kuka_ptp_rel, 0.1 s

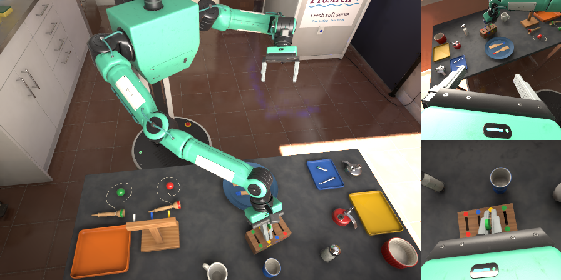R joints 75 4 -60 29 -142 64 40, 924 -180 70, 51 -14 -85, -27 -96 -1, 4. L joints 55 64 -36 124 -95 63 -13, 563 226 289, 53 -60 -60, -83 -50 -24, 110. Torso joints 590. Camera 992 -497 896, -47 41 -78, 64 76 1

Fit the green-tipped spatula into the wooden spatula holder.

R: PTP_REL {A1 0.06, A2 -0.12, A3 -0.01, A4 -0.27, A5 0.01, A6 -0.11, A7 -0.10}
R: GRIP(0.0)
L: PTP_REL {A1 0.19, A2 -0.36, A3 -0.26, A4 0.09, A5 -0.90, A6 0.18, A7 1.30}
